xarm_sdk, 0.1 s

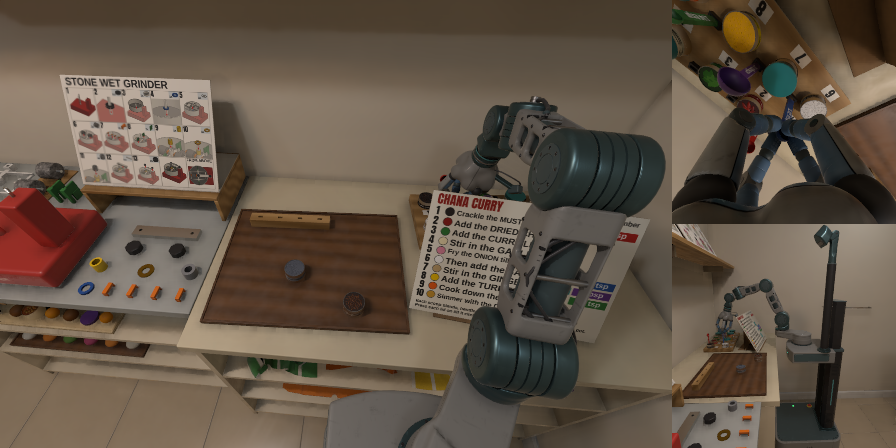R 659 -107 999, 25 4 -97, -10 99 2, 17, tips 0 -17 156, 7 0 156, 0 20 156, -18 0 157. Base. Head 5 48. Camera 19 170 1567, 67 6 -74, 9 -100 0
arm.set_servo_cartesian([659.4, -107.4, 998.9, 178.8, 14.5, -174.6])
arm.set_gripper_position(91)
arm.move_thumb(0.0, -16.6, 156.2)
arm.move_index(7.4, 0.0, 156.2)
arm.move_middle(0.0, 19.6, 156.3)
arm.move_ring(-18.0, 0.0, 156.9)
base.move(0.0, 0.0, 0.0)
head.move(5.1, 48.0)

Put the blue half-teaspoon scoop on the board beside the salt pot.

arm.set_servo_cartesian([659.3, -107.7, 997.1, 178.8, 14.5, -174.6])
arm.set_gripper_position(14)
arm.move_thumb(0.0, -2.8, 148.4)
arm.move_index(-9.6, 0.0, 145.2)
arm.move_middle(1.0, -3.4, 143.4)
arm.move_ring(5.2, 0.0, 143.2)
head.move(5.0, 47.9)
